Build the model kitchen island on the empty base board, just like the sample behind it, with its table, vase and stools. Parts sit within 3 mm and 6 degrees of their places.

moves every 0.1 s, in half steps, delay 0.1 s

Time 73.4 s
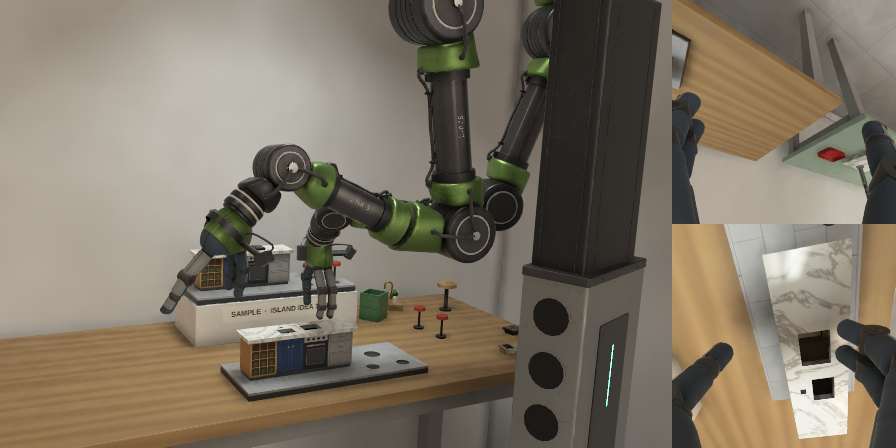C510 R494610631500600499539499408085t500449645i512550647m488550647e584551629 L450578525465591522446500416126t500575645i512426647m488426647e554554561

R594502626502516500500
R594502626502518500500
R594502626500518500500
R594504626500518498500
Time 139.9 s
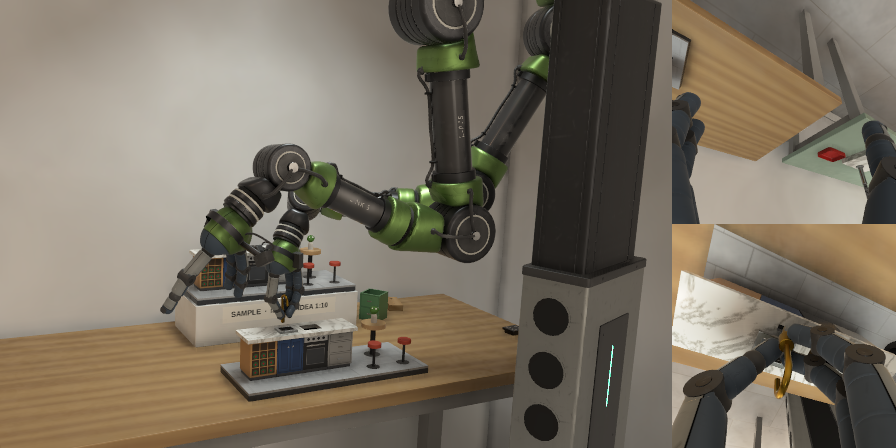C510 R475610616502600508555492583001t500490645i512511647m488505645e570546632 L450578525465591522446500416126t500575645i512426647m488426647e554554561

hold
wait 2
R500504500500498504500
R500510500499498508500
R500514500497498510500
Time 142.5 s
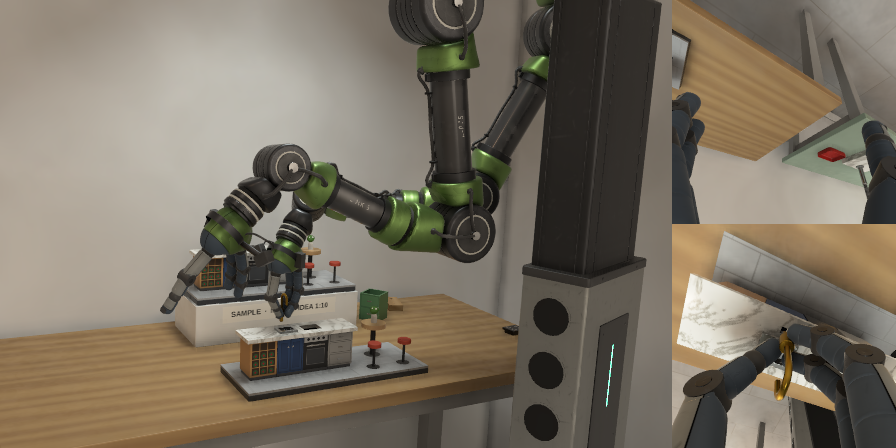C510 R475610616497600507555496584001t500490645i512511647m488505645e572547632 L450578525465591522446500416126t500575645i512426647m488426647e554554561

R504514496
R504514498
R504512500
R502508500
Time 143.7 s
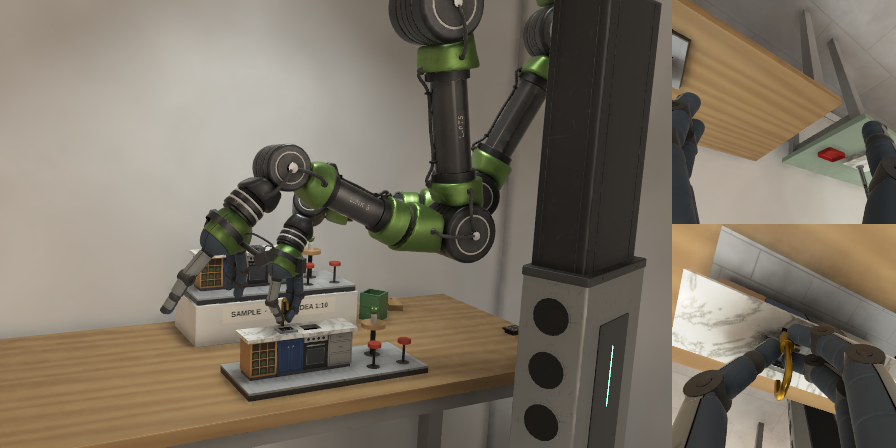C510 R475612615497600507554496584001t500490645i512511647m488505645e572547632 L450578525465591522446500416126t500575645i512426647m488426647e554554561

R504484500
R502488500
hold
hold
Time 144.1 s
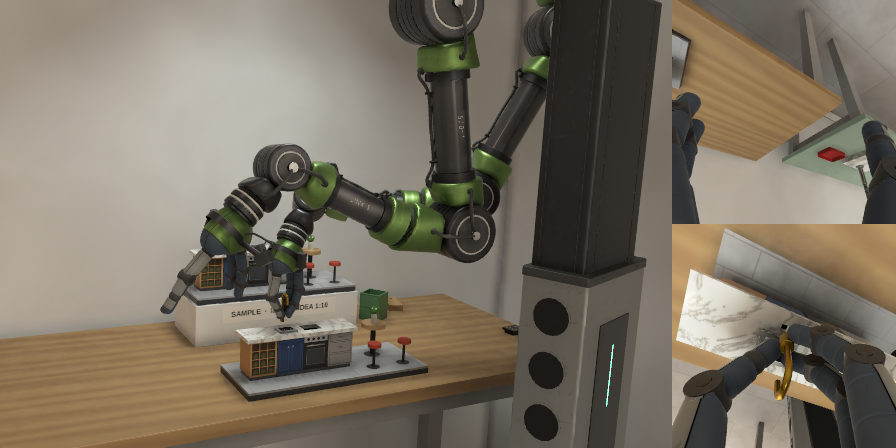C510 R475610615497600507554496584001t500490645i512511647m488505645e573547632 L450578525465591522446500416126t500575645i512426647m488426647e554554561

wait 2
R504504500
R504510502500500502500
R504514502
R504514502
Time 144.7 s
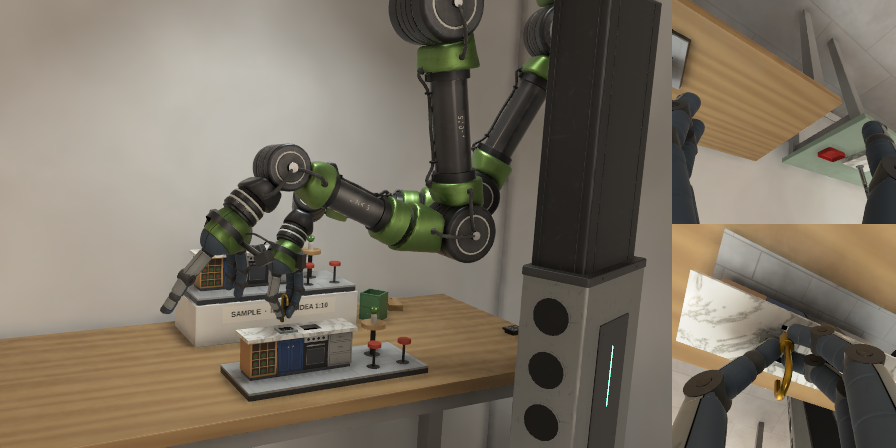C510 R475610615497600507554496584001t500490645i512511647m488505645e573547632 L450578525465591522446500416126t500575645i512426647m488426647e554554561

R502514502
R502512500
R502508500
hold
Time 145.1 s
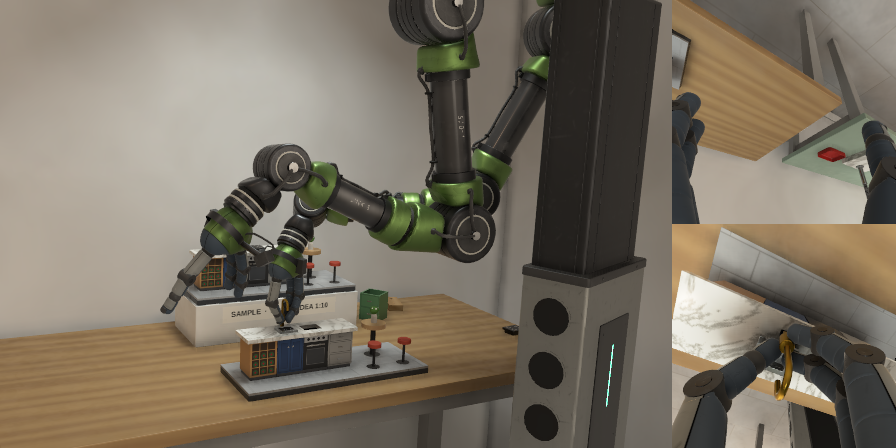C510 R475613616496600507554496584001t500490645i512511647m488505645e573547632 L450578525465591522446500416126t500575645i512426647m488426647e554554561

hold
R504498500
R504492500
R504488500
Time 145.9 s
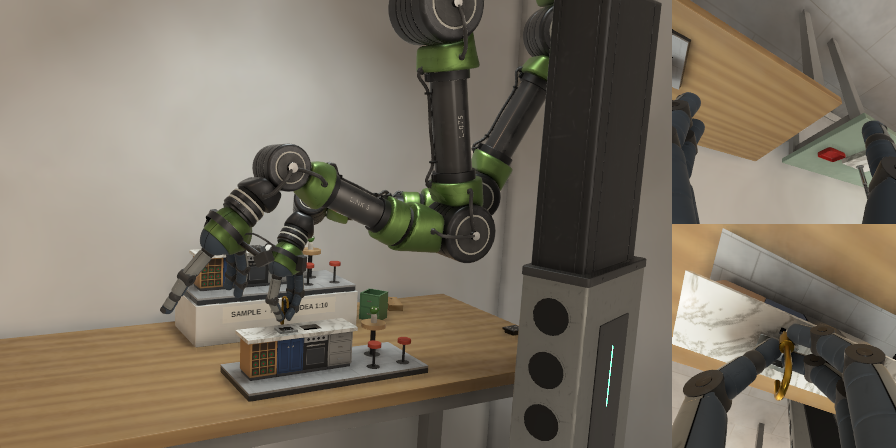C510 R475611616496600507554496584001t500490645i512511647m488505645e573547632 L450578525465591522446500416126t500575645i512426647m488426647e554554561

hold
hold
hold
R500504498502500502500
R500510498504502504500
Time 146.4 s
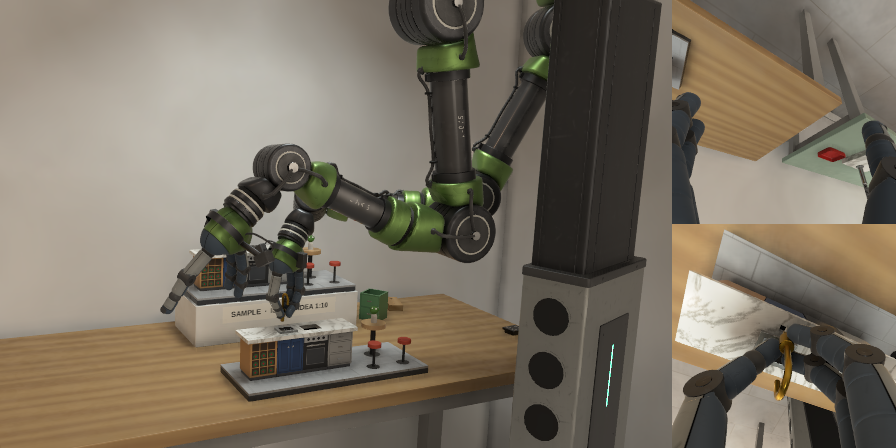C510 R475610616496600507554496584001t500490645i512511647m488505645e573547632 L450578525465591522446500416126t500575645i512426647m488426647e554554561

R500514498503502506500
R502514498
hold
hold
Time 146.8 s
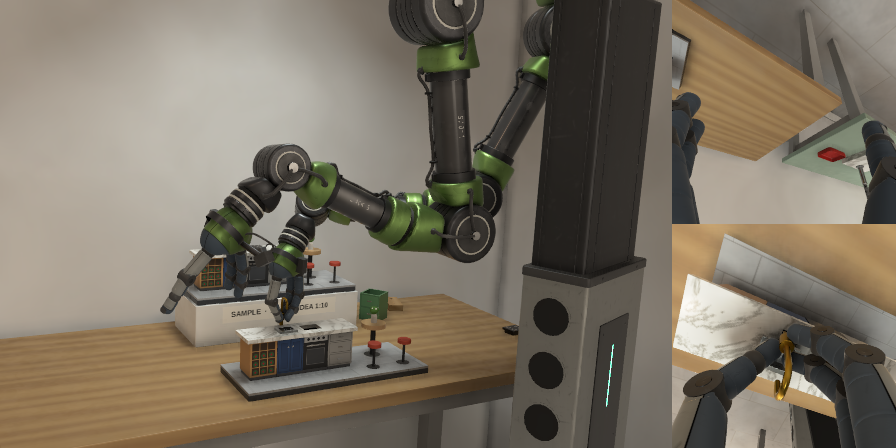C510 R475612615493599509555496583001t500490645i512511647m488505645e574548632 L450578525465591522446500416126t500575645i512426647m488426647e554554561

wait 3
R504500500
hold
R504502500
R504504500
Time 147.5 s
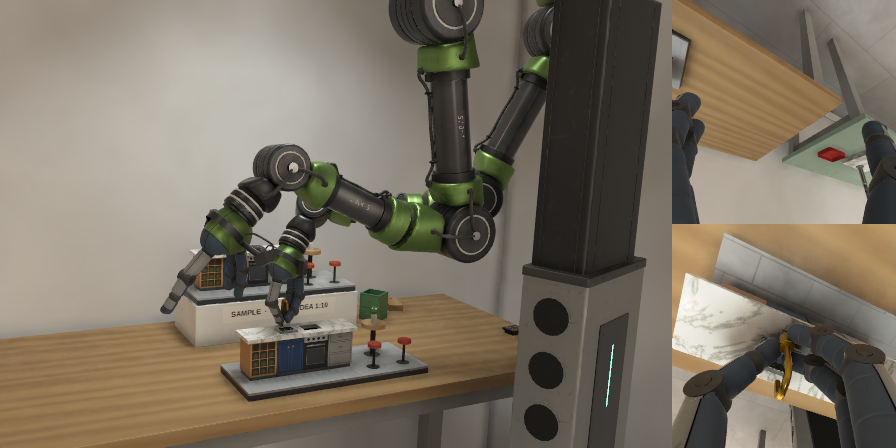C510 R475613615493599508555497583001t500490645i512511647m488505645e574548632 L450578525465591522446500416126t500575645i512426647m488426647e554554561

R504504500
hold
hold
R502500500
hold
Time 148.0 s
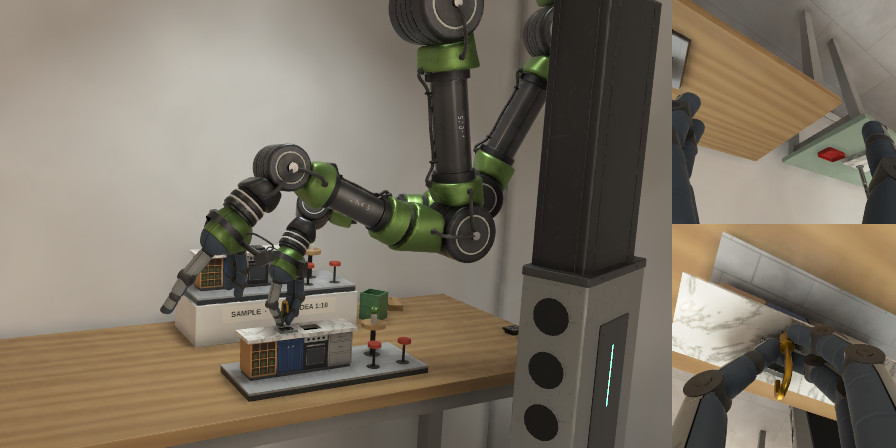C510 R475613615493599508555497583001t500490645i512511647m488505645e574548632 L450578525465591522446500416126t500575645i512426647m488426647e554554561

hold
hold
R504500498
R504502498
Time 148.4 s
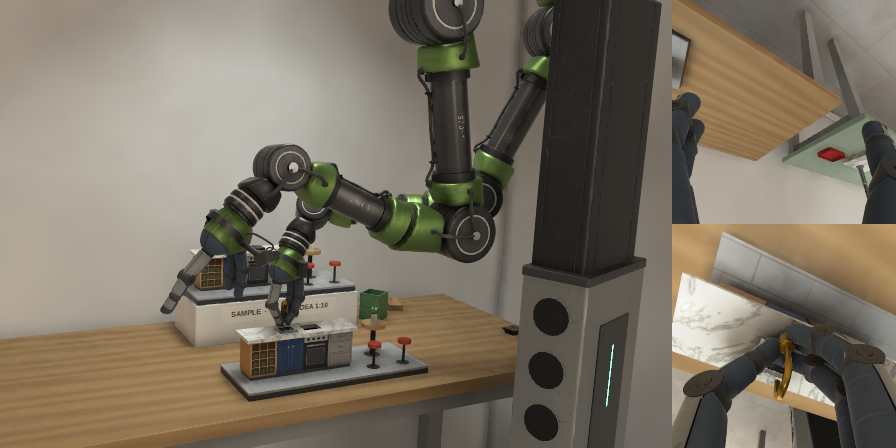C510 R475614615493599508555497583001t500490645i512511647m488505645e574548632 L450578525465591522446500416126t500575645i512426647m488426647e554554561

hold
R502504500
hold
hold
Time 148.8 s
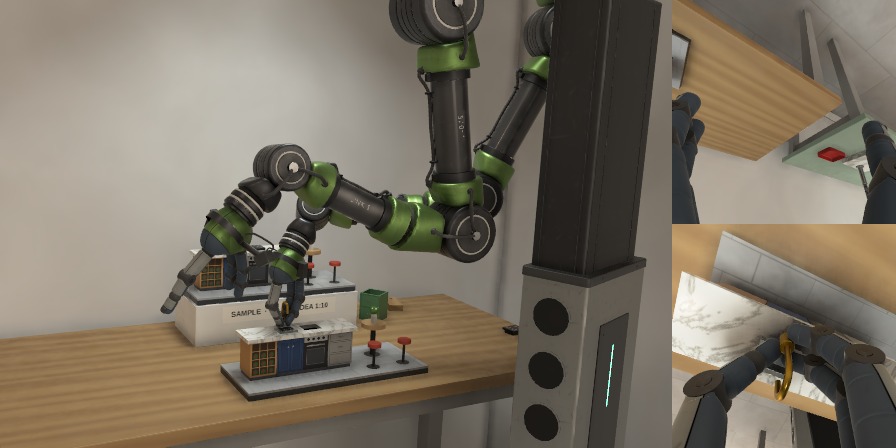C510 R475614615493599508555497583001t500490645i512511647m488505645e574548632 L450578525465591522446500416126t500575645i512426647m488426647e554554561

hold
R504500502502500500500t500502499i500496498
Rt500499500i500499500
Rt500498500i500501500m500502500
Rt500497500i500503500m500503500
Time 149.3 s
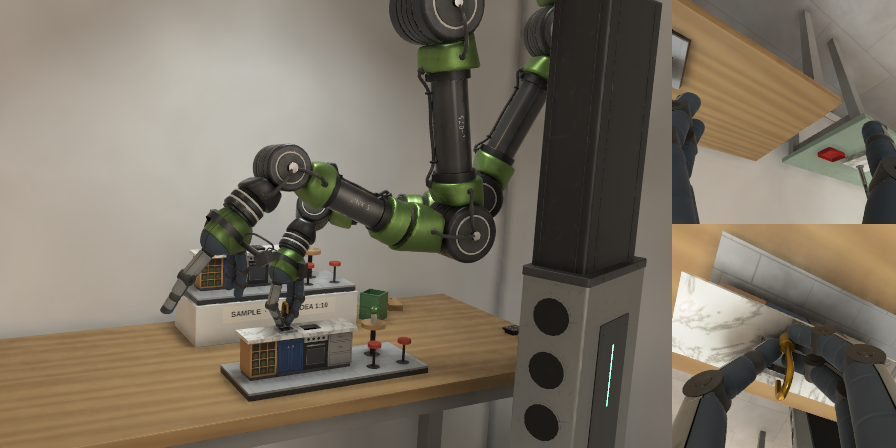C510 R475614615493599509555496583001t500490645i512512647m488505645e574548632 L450578525465591522446500416126t500575645i512426647m488426647e554554560

R502498500t500496500i500504499m500505500
Rt500491501i500508500m500510501
R502496498t500486501i500508500m500513502
R504494498t500486501i500506500m500512502
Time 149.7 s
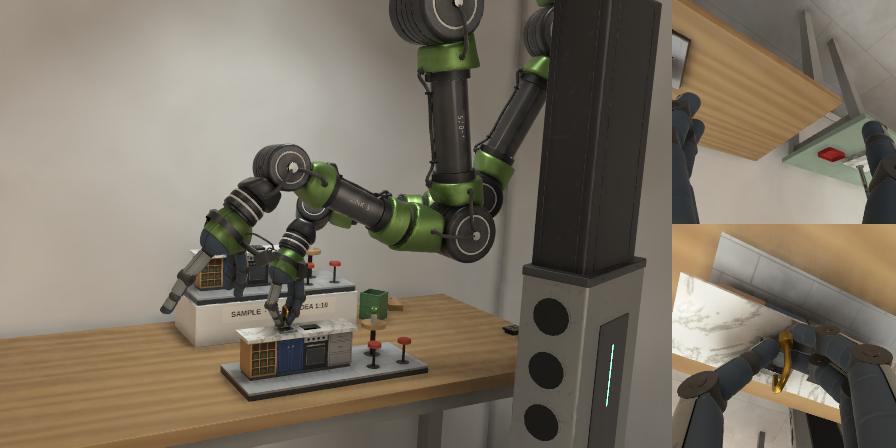C510 R475614615493599509555496583010t500486645i512516647m488509645e574548632 L450578525465591522446500416126t500575645i512426647m488426647e554554561

Rt500489500m500508501
Rt500495500
R502498500t500502500
Rt500505500
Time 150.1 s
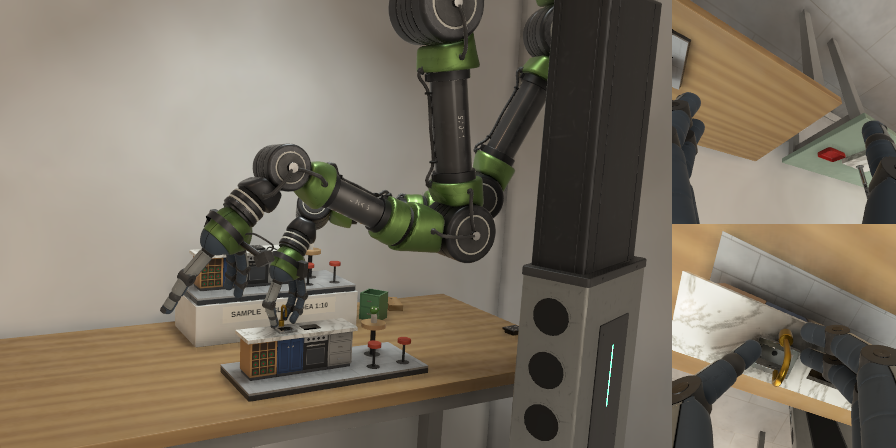C510 R475613615493599509555496583032t500472646i512522647m488521647e574548632 L450578525465591522446500416126t500575645i512426647m488426647e554554561

hold
hold
R502478500t500492500i500509500m500509500
R504456500t500485500i500515500m500515500
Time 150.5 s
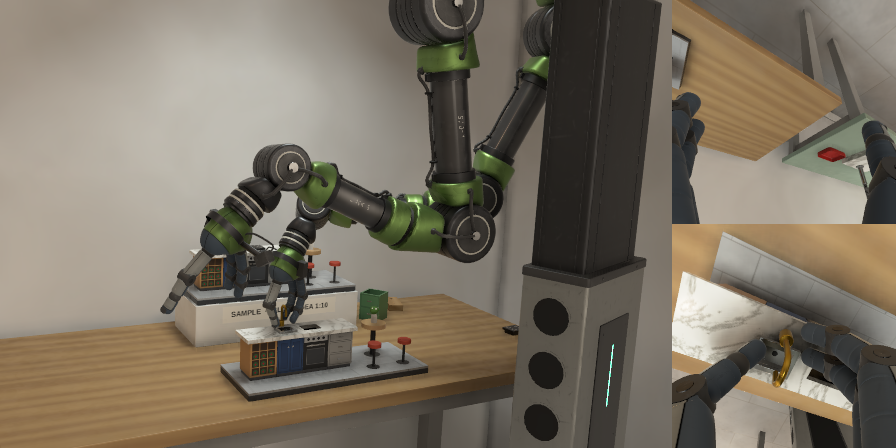C510 R475613615493599509555496583028t500477646i512522647m488522647e574548632 L450578525465591522446500416126t500575645i512426647m488426647e554554561

R504428500m500514500
R506414505
R514416520498508500500
R526430541498518500500
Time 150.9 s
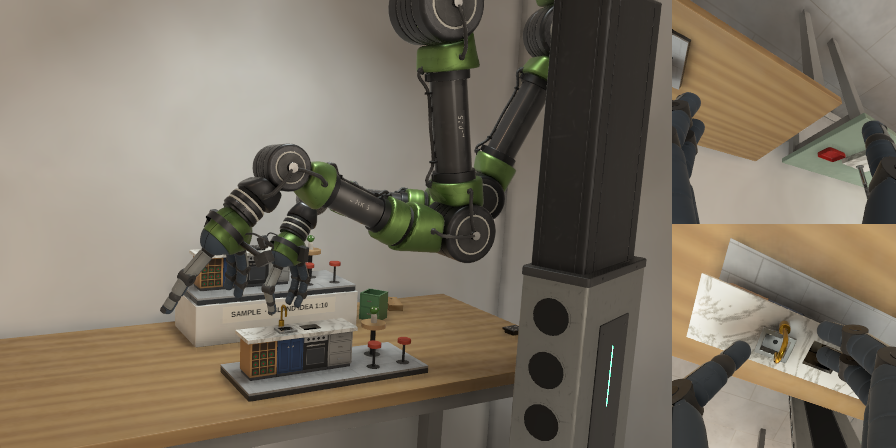C510 R475604615493599509555496583055t500463646i512536647m488535647e575548632 L450578525465591522446500416126t500575645i512426647m488426647e554554561

R547452573498528498500
R564466599498536498500
R581480617498542498500
R590488622498544498500
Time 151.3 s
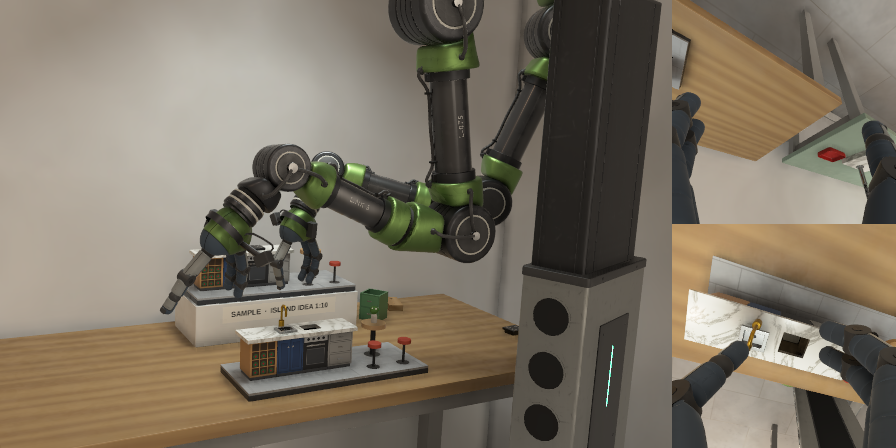C510 R481594626495599509566497575057t500462646i512537647m488537647e581551635 L450578525465591522446500416126t500575645i512426647m488426647e554554561

R596492622498546498500
R600494621498546498500
R605494617498548498500
R609494614498548500500
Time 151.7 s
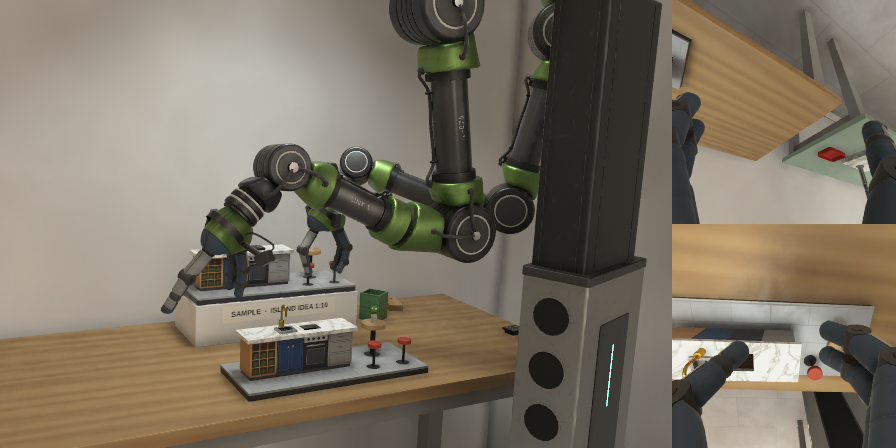C510 R497592646498600508583498555058t500462646i512537647m488537647e596554638 L450578525465591522446500416126t500575645i512426647m488426647e554554561

R614494610500548500500
R618494606500548500500
R622496601498548498500
R625496595498548498500
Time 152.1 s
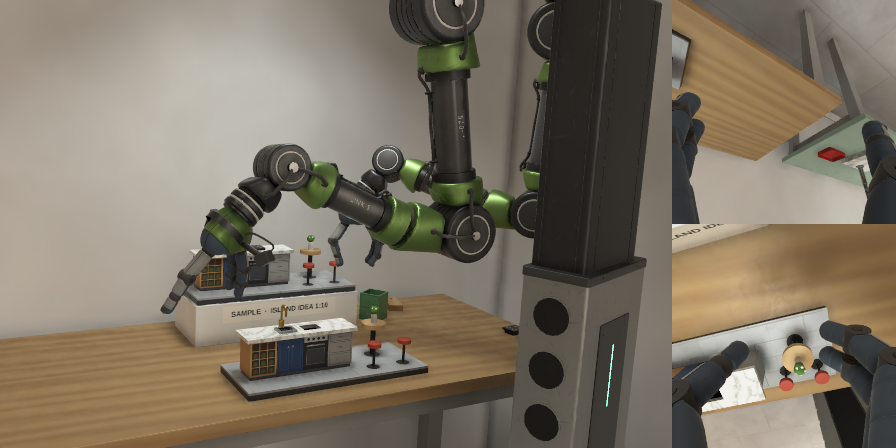C510 R516591666500600506595498530058t500462646i512537647m488537647e610556636 L450578525465591522446500416126t500575645i512426647m488426647e554554561

R628496589498550500500
R630494584500550500500
R635494580500550500500
R639494574500548500500
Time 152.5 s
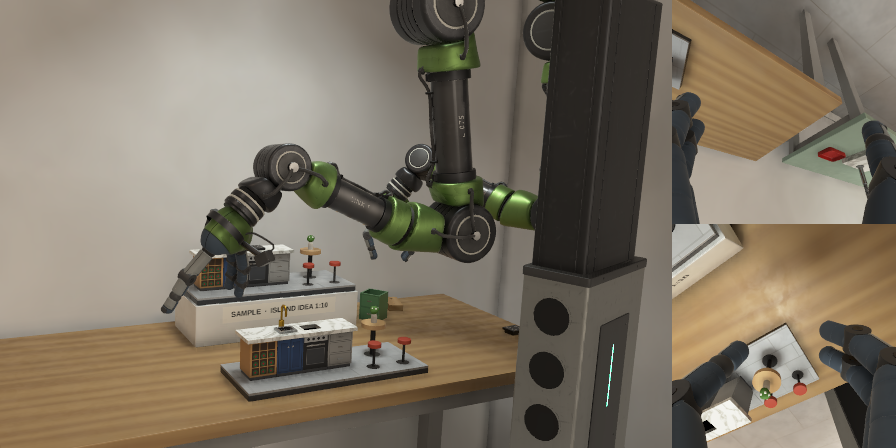C510 R537590681501600504600499501058t500462646i512537647m488537647e621555628 L450578525465591522446500416126t500575645i512426647m488426647e554554560

R642496569498548500500
R644496565498548500500
R647496559498548498500
R649496553500548498500
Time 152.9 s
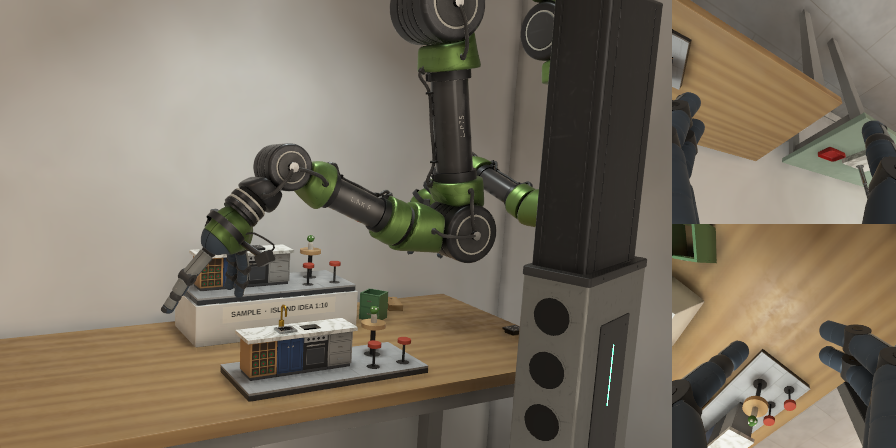C510 R561589693501600502596500473058t500462646i512537647m488537647e623553618 L450578525465591522446500416126t500575645i512426647m488426647e554554560

R650500547500548500500
R653506542500548500500
R653514538500546500500
R652522531498544500500
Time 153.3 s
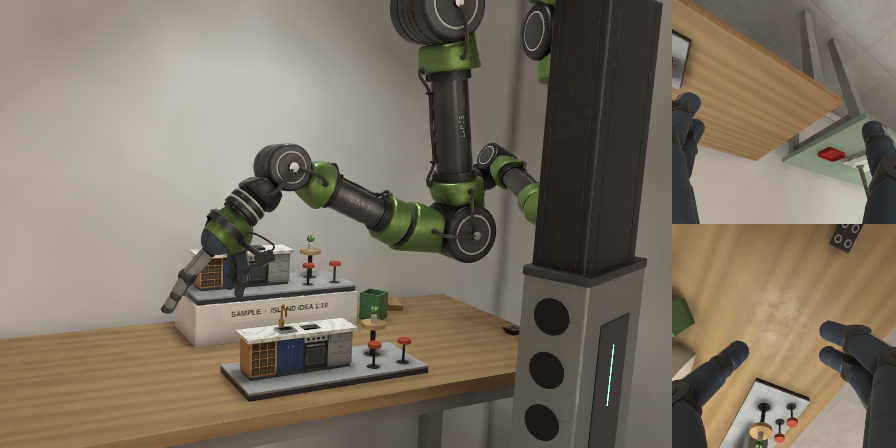C510 R586589702500600501585500447058t500462646i512537647m488537647e617552610 L450578525465591522446500416126t500575645i512426647m488426647e554554561

R642534524498542500500
R631546521500542500500
R605564515500538498500
R577580510500534498500
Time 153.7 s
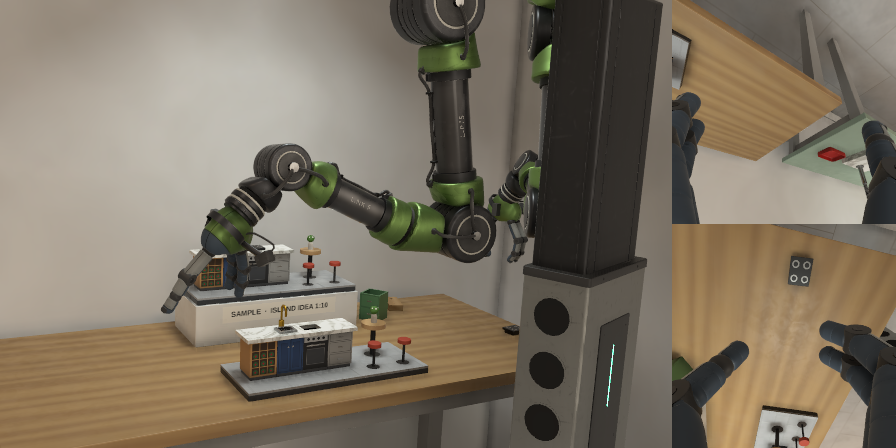C510 R610594706499600500568500427058t500462646i512537647m488537647e608552610 L450578525465591522446500416126t500575645i512426647m488426647e554554561

R546602505500524498500
R524618502500514498500
R510618501500506498500
R504606500
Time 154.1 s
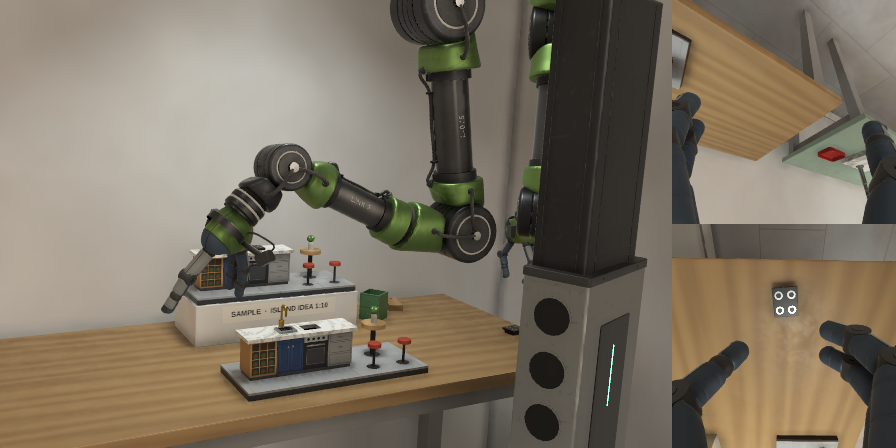C510 R620610708499600499555500417058t500462646i512537647m488537647e605552611 L450578525465591522446500416126t500575645i512426647m488426647e554554561

R500582500
R500560498
R500534498
hold
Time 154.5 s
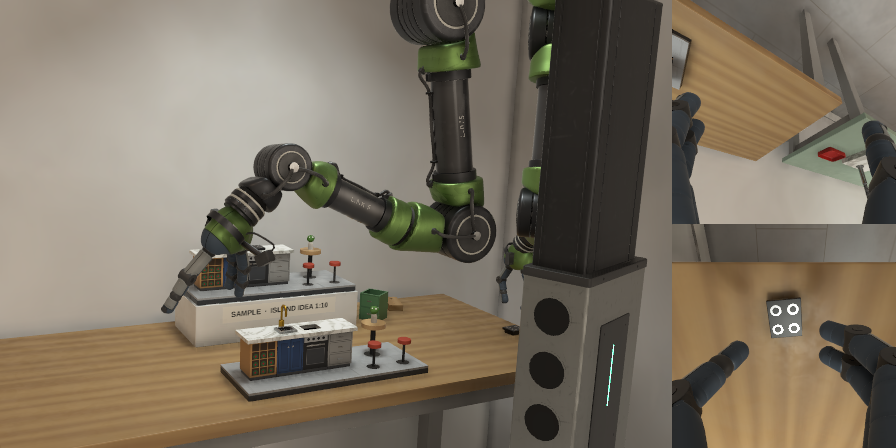C510 R620625708500600499555499416058t500462646i512537647m488537647e605553613 L450578525465591522446500416126t500575645i512426647m488426647e554554560

hold
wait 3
R500500500
R498502498
hold
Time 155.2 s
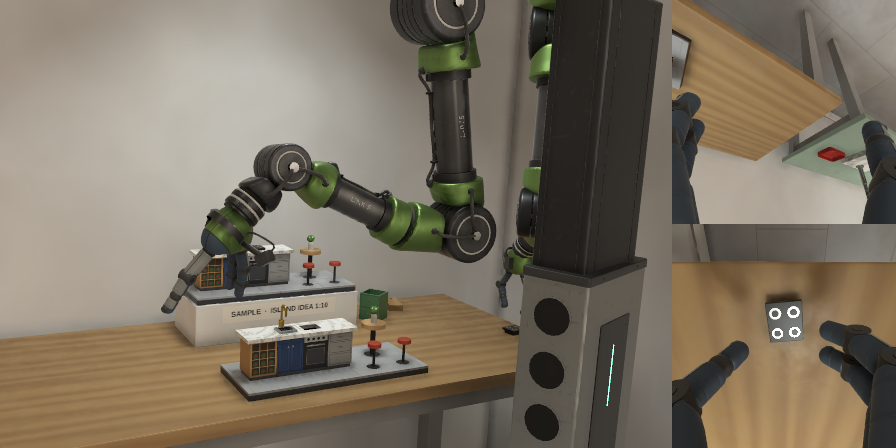C510 R620627708500600499555499416058t500462646i512537647m488537647e605553613 L450578525465591522446500416126t500575645i512426647m488426647e554554561

hold
hold
R504512500
R504526500502502502500
R506542501
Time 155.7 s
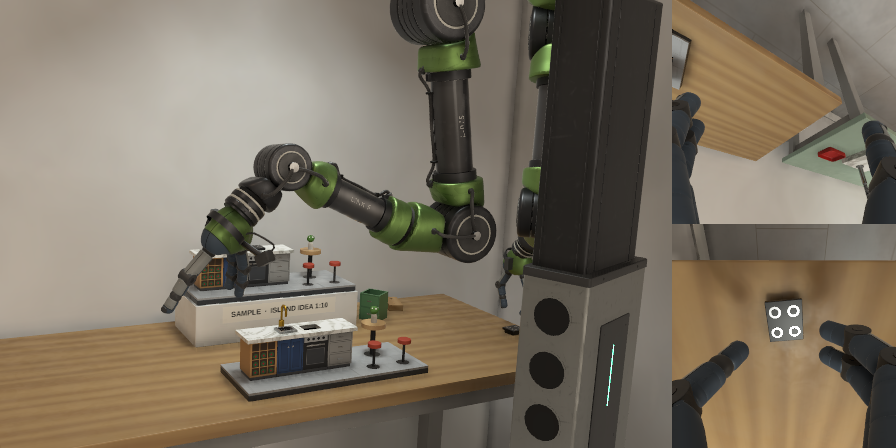C510 R620628707500600499555499416058t500462646i512537647m488537647e605553613 L450578525465591522446500416126t500575645i512426647m488426647e554554561

R504548498
R504544498
R502536500
R502528500
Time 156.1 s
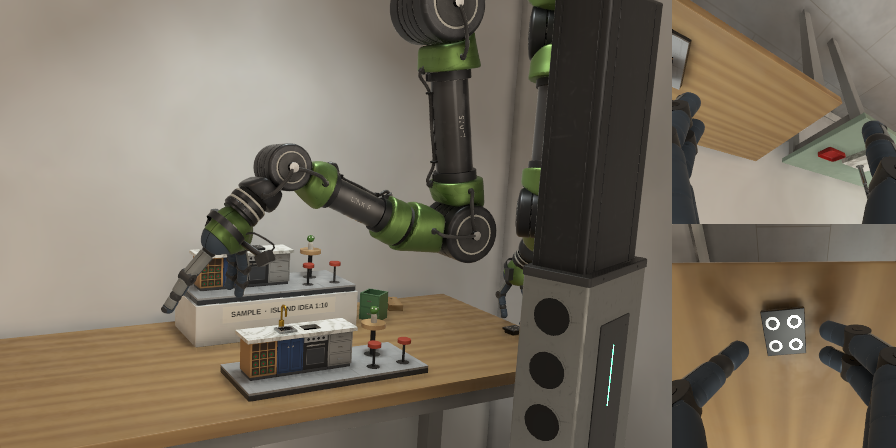C510 R621636707499600500554500416058t500462646i512537647m488537647e605553615 L450578525465591522446500416126t500575645i512426647m488426647e554554561

R500524500
R500516498
hold
hold
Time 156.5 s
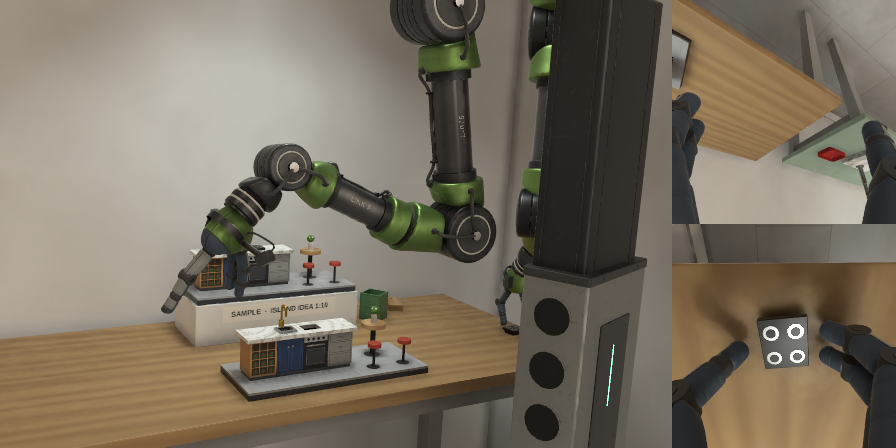C510 R621640707499600500554500416058t500462646i512537647m488537647e606554616 L450578525465591522446500416126t500575645i512426647m488426647e554554561

hold
R500500500500500498500t500504500i500496500m500496500
R500502500t500505500i500495500m500495500
Rt500505500i500495500m500495500
Rt500505500i500494500m500495500
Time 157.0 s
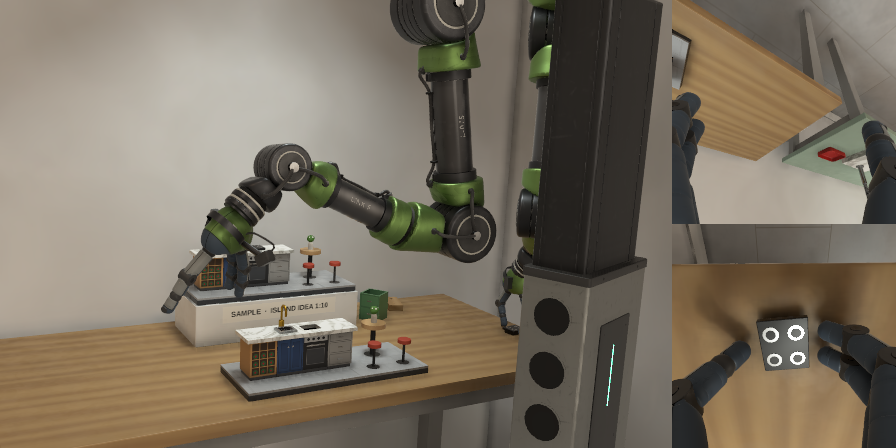C510 R621640708500600500554500416053t500465646i512534647m488534647e606554616 L450578525465591522446500416126t500575645i512426647m488426647e554554561

Rt500505500i500495500m500495500
Rt500505500i500494500m500495500
Rt500505500i500494500m500495500
Rt500505500i500494500m500495500
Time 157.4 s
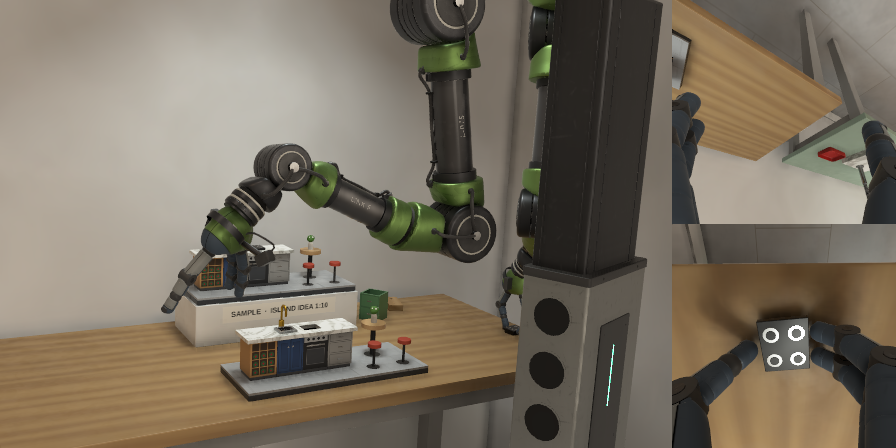C510 R621641708500600500554500416041t500470646i512528647m488529647e606554616 L450578525465591522446500416126t500575645i512426647m488426647e554554561

Rt500501500i500498500m500495500
Rt500503499i500498499m500498499
R502500498t500506498i500495498m500496499
R500498498500498500500t500508497i500494498
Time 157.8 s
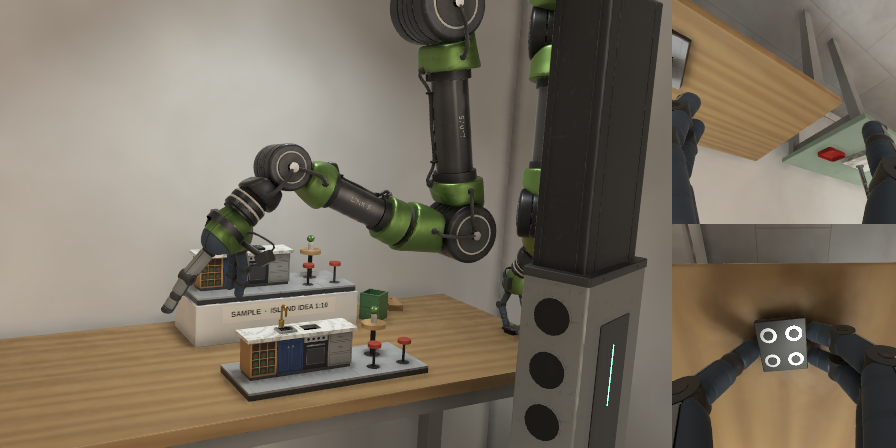C510 R621640708500600500554500416037t500472646i512526647m488526647e606554616 L450578525465591522446500416126t500575645i512426647m488426647e554554561

R494486497500494500500t500508498m500495499
R482472498500486500500
R456464496500474500500t500506499
R428462493500460500500
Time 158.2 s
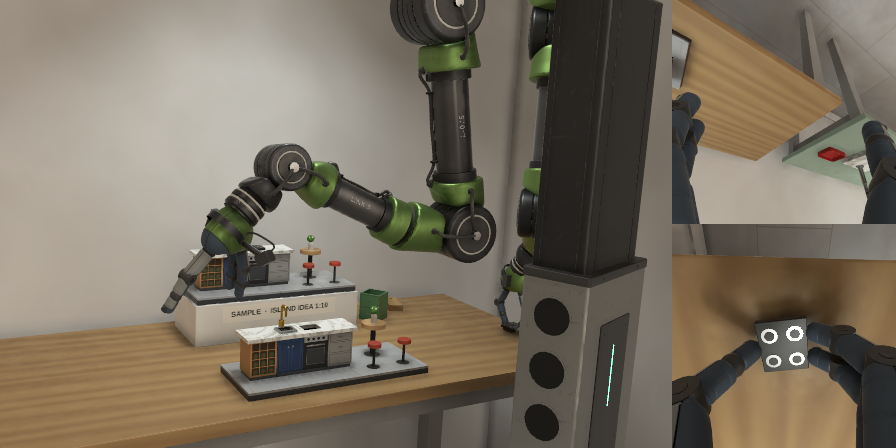C510 R619638707500600500558500418036t500473645i512526647m488526647e606553615 L450578525465591522446500416126t500575645i512426647m488426647e554554561

R401466486500448500500
R383470482500440500500
R374474475500434502500
R370476473500432502500
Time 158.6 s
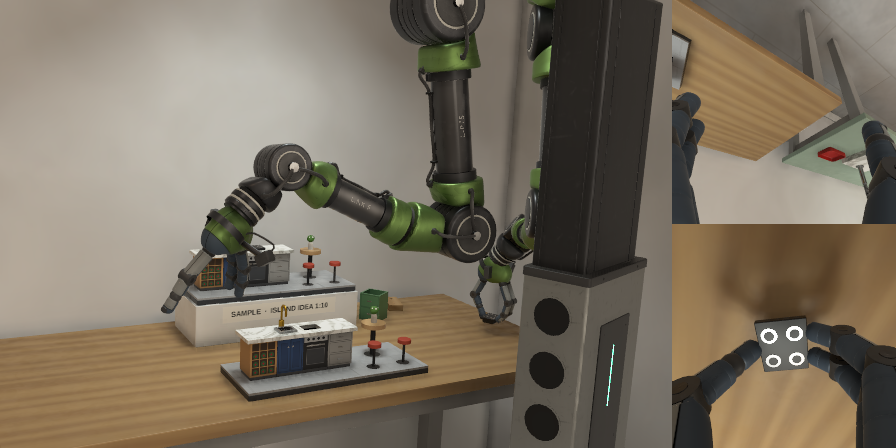C510 R602632705501600501580499439036t500473645i512526647m488526647e610553612 L450578525465591522446500416126t500575645i512426647m488426647e554554561

R369476467500430502500
R369474463500430502500
R372474457498428502500
R374474455498428502500
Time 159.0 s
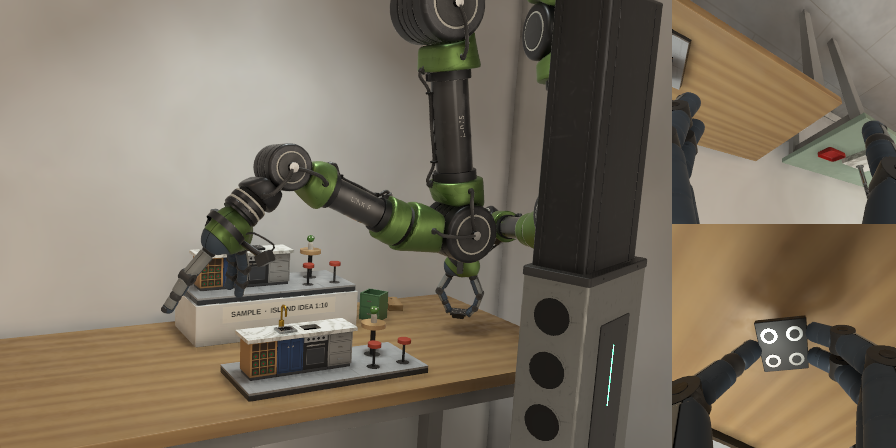C510 R580628699501600501597499476036t500473645i512526647m488526647e617553613 L450578525465591522446500416126t500575645i512426647m488426647e554554561

R376474451498428502500
R379474446500428502500
R379474440500428502500
R382474434498428502500
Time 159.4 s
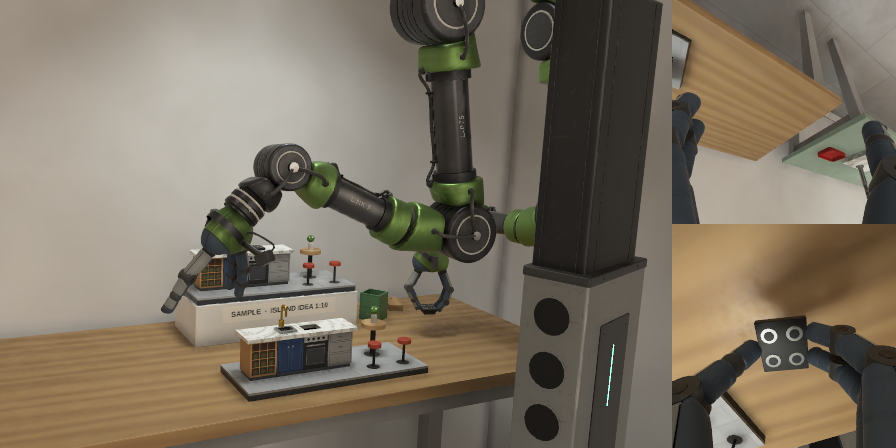C510 R559624691501600501598499518036t500473645i512526647m488526647e620554620 L450578525465591522446500416126t500575645i512426647m488426647e554554561

R384474430498426502500
R389474426498426502500
R393474421498426502500
R396474417498428502500
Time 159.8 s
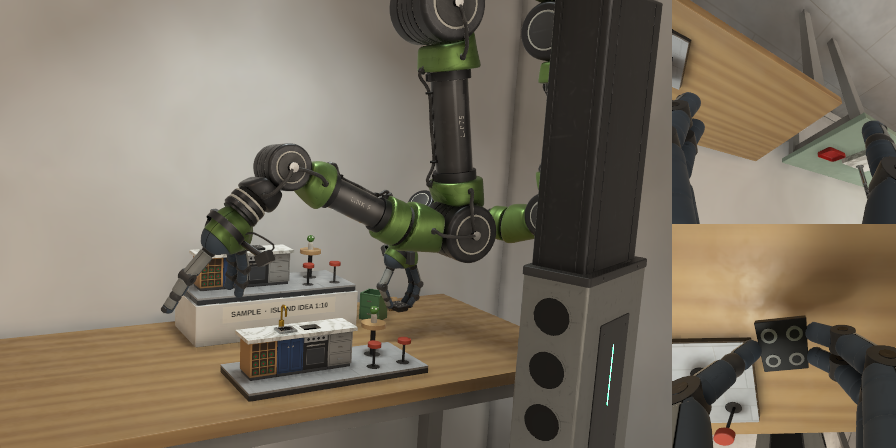C510 R539620679501600501582499558036t500473645i512526647m488526647e617555630 L450578525465591522446500416126t500575645i512426647m488426647e554554561

R400474414498428500500
R403474410498428500500
R405474404498428500500
R408474400498428502500
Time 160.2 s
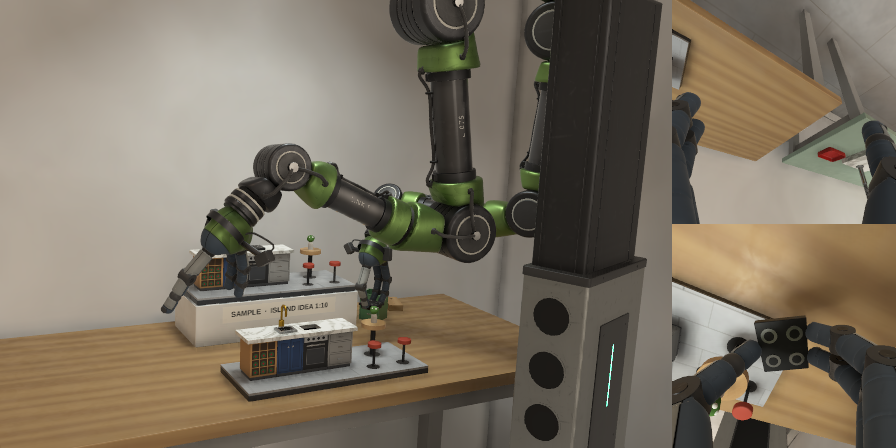C510 R522616665501600501550498586036t500473645i512526647m488526647e608556637 L450578525465591522446500416126t500575645i512426647m488426647e554554561

R412472397498428502500
R416472393498430500500
R423474390498430500500
R427476388498432500500
